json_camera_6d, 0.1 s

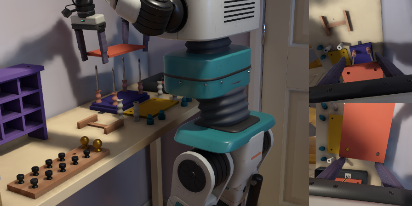R -82 -233 1755, -4 99 16, -82 -12 56, 94. L -226 -167 1563, 11 91 41, -82 -15 55, 94. Base. Camera 510, -4 -96 -29
{"right": {"position": [-0.082, -0.233, 1.755], "rotation": [-0.572, 0.106, -0.813, -0.819, -0.125, 0.560], "gripper": 0.094}, "left": {"position": [-0.226, -0.167, 1.563], "rotation": [-0.560, 0.399, -0.726, -0.820, -0.146, 0.553], "gripper": 0.094}, "base": [0.000, 0.000, 0.000]}

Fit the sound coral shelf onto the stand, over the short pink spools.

{"right": {"position": [-0.085, -0.220, 1.779], "rotation": [-0.528, 0.114, -0.842, -0.848, -0.124, 0.515], "gripper": 0.094}, "left": {"position": [-0.213, -0.156, 1.584], "rotation": [-0.517, 0.412, -0.751, -0.848, -0.126, 0.515], "gripper": 0.094}, "base": [0.000, 0.000, 0.000]}
